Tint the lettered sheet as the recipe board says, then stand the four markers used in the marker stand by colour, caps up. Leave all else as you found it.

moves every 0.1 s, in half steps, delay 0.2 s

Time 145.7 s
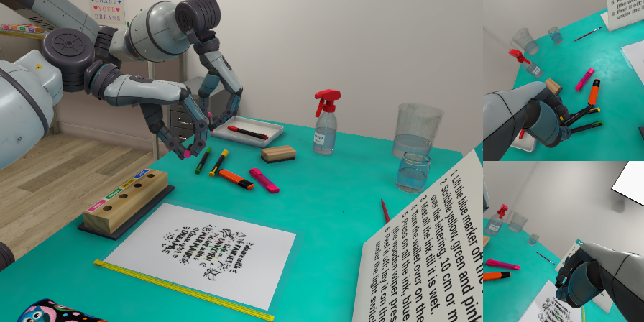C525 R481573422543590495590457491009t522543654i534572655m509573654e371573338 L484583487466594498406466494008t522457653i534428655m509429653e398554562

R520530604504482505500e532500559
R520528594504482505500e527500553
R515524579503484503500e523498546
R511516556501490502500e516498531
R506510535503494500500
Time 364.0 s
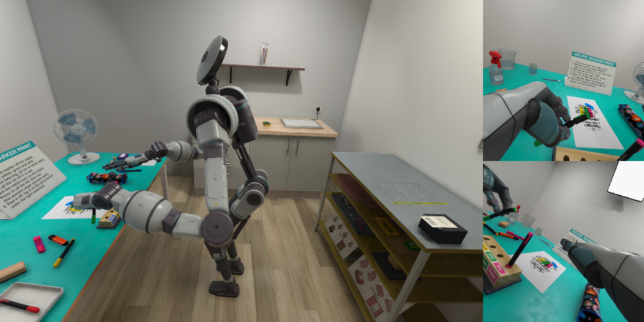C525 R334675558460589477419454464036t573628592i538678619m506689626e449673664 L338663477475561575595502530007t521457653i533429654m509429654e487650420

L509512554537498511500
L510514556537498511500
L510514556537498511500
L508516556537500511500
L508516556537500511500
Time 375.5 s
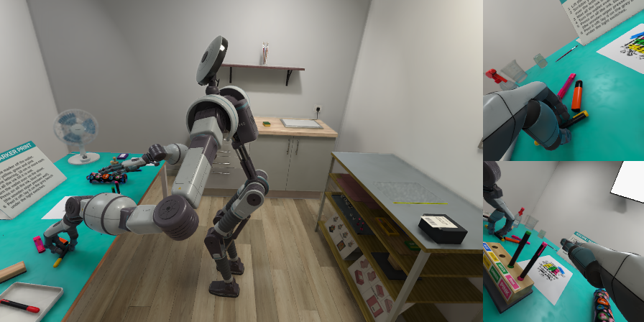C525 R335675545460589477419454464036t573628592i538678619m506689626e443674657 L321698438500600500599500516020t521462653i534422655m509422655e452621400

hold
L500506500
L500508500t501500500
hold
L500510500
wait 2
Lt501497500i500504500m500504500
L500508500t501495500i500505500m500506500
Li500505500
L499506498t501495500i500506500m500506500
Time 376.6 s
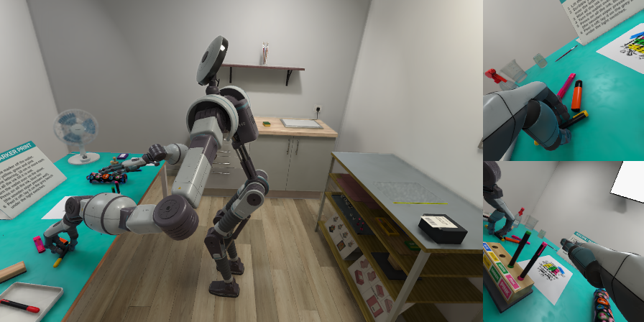C525 R336675545460589477419454464036t573628592i538678619m506689626e443674657 L321698439500600500599500516016t521462653i534425655m509425655e452621400

L499506498t501494500i500506500m500506500
Lt500494500i500506500m500506500
L500504500t500497499i500501499m500501499
L500504500t501493498i499502499m500502498
L500498500t501489496i499503498m499504497
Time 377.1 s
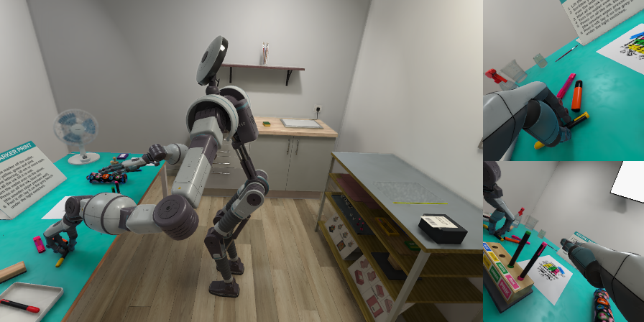C525 R335675545460589477419454464036t573628592i538678619m506689626e443674657 L321697438500600500599500516009t521460654i534431655m509431656e452621400

L500490500t501488496i499505498
L498474501t501489497m499505498
L501460502
L504448507506500500500
L507446515513498502500
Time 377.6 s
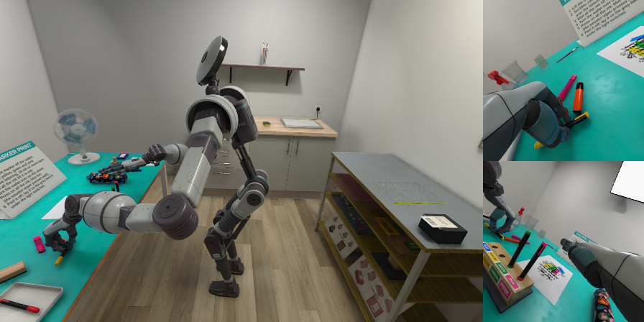C525 R335675545460589477419454464036t573628592i538678619m506689626e443674657 L321691439500600500599500516007t521458653i534431655m509431655e452619399

L509446522521498506500
L514452531528498508500
L519460538534498508500e544518505
L520466540537496509500e547528510
L520468540537496511500
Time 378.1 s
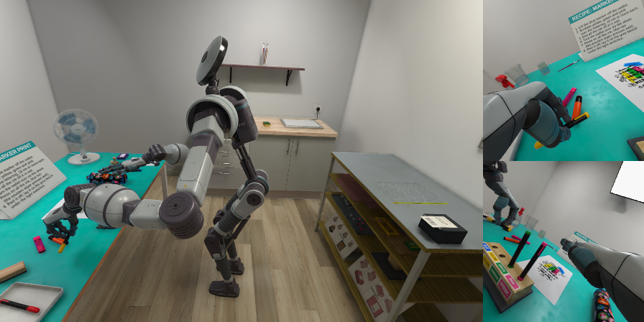C525 R335675545460589477419454464036t573628592i538678619m506689626e443674657 L324679446495598520598502518007t521458653i534431655m509431655e460618398

L520470540537496511500
L518468541539498510500
L518468542539498508500
L520472542539498508500
L520472542537496511500
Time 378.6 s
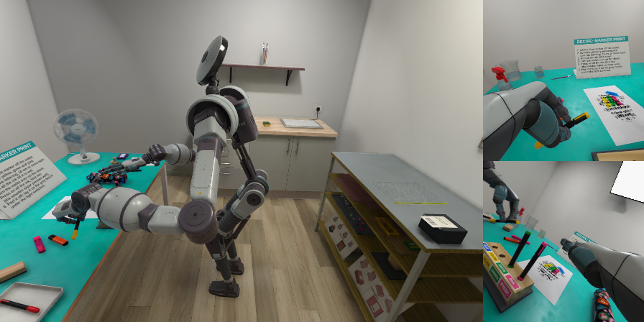C525 R335675545460589477419454464036t573628592i538678619m506689626e443674657 L329670458485585551597504522007t521458653i534431655m509431655e472628403

L518476542537496511500
L519482544539496510500
L519494544539498508500
L519502544537498509500
L518508542537496511500
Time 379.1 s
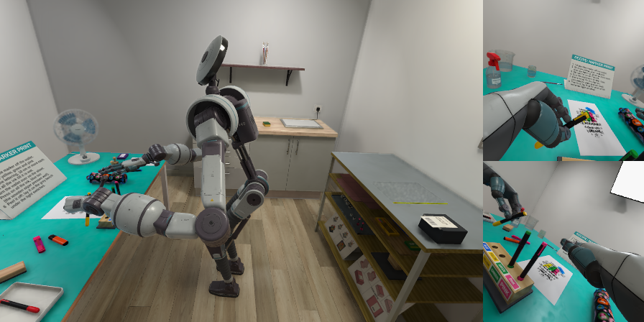C525 R335675545460589477419454464036t573628592i538678619m506689626e443674657 L334663470477561576596504527007t521458653i534431655m509431655e483641411

L519512544539496510500
L519514544539496510500
L519514546537498511500
L519516546537498511500
L518516547537498509500
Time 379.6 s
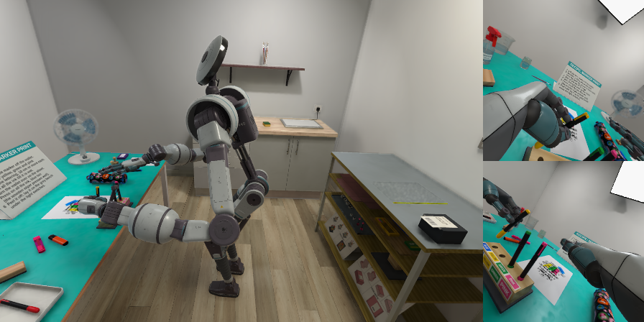C525 R335675545460589477419454464036t573628592i538678619m506689626e443674657 L338664482470530590595503531007t521458653i534431655m509431655e492658429

L516514541534498508500
L514508535528498508500
L510508524521498506500
L505506515513498502500
L502504506
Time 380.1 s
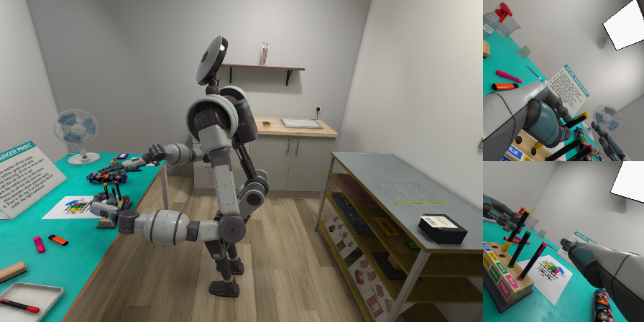C525 R335675545460589477419454464036t573628592i538678619m506689626e443674657 L342666492466503594594501534007t521458653i534431655m509431655e498674453

hold
hold
hold
L501500497501500502500
L503502495499500504500
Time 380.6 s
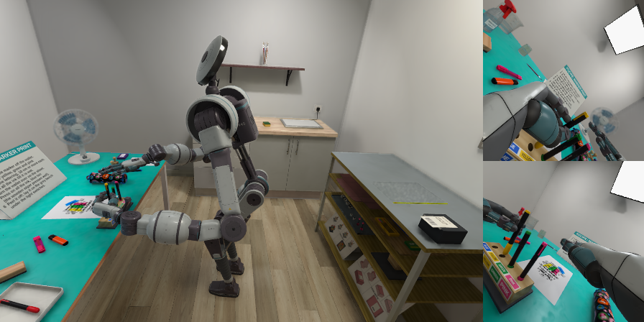C525 R335675545460589477419454464036t573628592i538678619m506689626e443674657 L342666493466500594594500534007t521458653i534431655m509431655e498675455

L503504495
L503506495499500503500
L501510497
L500514500
L500516500
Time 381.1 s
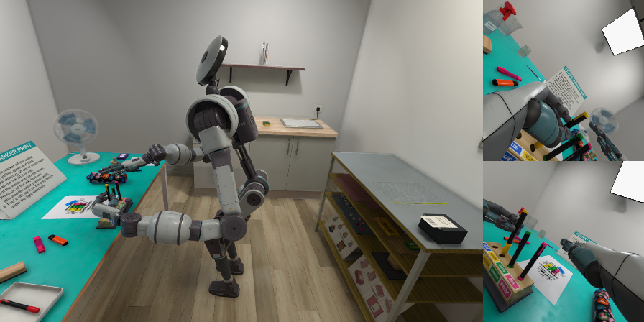C525 R335675545460589477419454464036t573628592i538678619m506689626e443674657 L343668492466500594594502534007t521458653i534431655m509431655e498676458

L500516500
L500512500
L500508500
hold
hold
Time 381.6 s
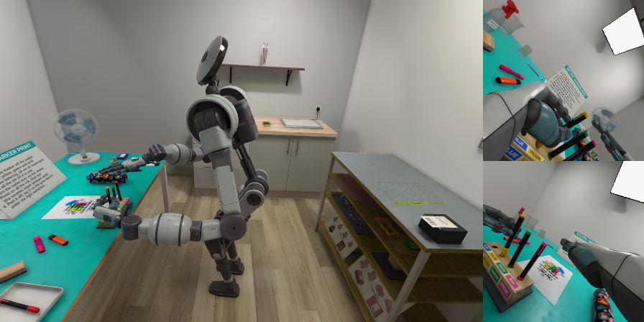C525 R335675545460589477419454464036t573628592i538678619m506689626e443674657 L343671492466500594594502534007t521458653i534431655m509431655e498677460

hold
hold
R499500485 L500504500
R498502467 L500508500
R496502438 L500514500
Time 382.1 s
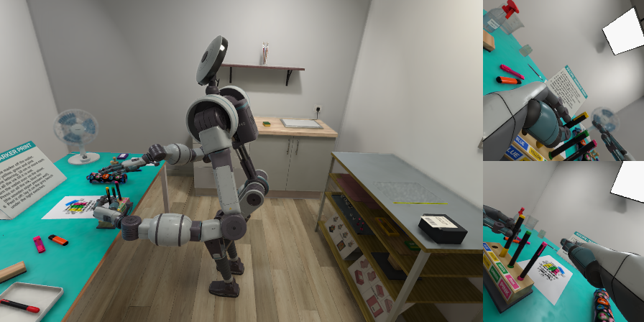C525 R335675544460589477419454464036t573628592i538678619m506689626e443674656 L343671492466500594594502534007t521458653i534431655m509431655e498677460

R495502413e472514423 L500518500
R493502395e468514409 L500520500
R491502389e470512403 L499520498
R493502389e475510399 L499516498
R493502389e477504400 L500510500
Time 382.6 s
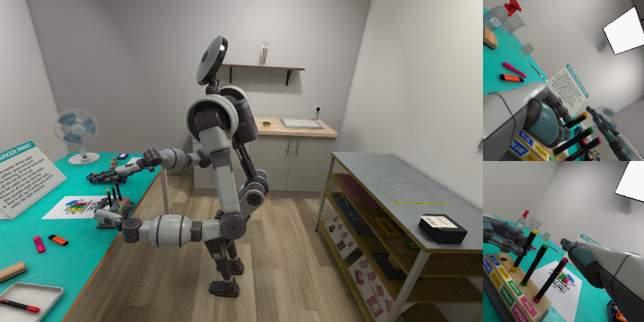C525 R333677519461589477419455464036t573628592i538678619m506689626e437678636 L343676492466500594594502534007t521458653i534431655m509431655e498679463

R493502389e480500401
R493504391e477494406
R494508399e460482431
R495512415e445468461
R494522445e448468490 L500500500
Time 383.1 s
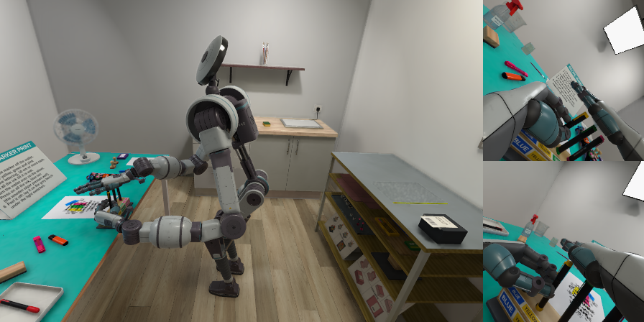C525 R331678491461589477419455464036t573628592i538678619m506689626e429676611 L343677492466500594594502534007t521458653i534431655m509431655e498679464

R497530472e460474507
R501534491e476484516
R500526500e483490518
R501524502e487492517
R501528502e488492515
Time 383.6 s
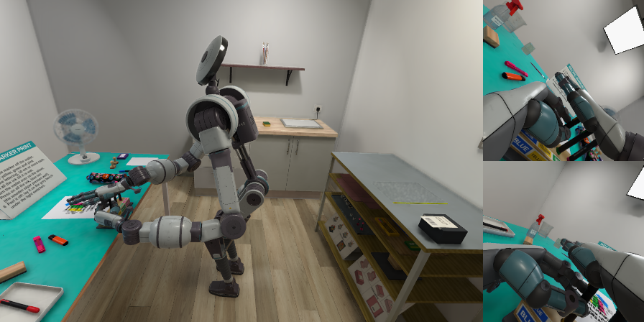C525 R331684485460589477419454464036t573628592i538678619m506689626e419670612 L343677492466500594594502534007t521458653i534431655m509431655e498679464

R499532503e492494515
R497538503e496498514
R497540503e506504511
R497542503
R496542506
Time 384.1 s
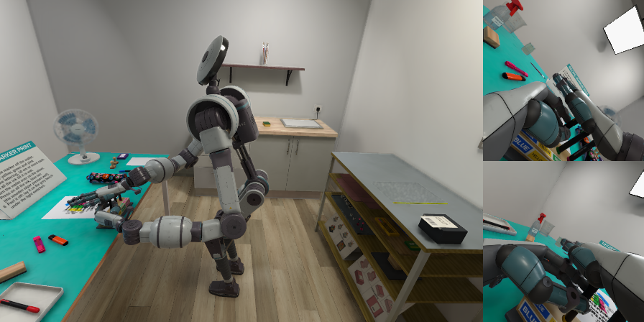C525 R331685485462590479418456462036t573628592i538678619m506689626e414666614 L343677492466500594594502534007t520458653i534431655m509430655e498679464

R494540506
R491540505
R488540502
R491540499
R495540497 Lt502491498i499506498m500506497
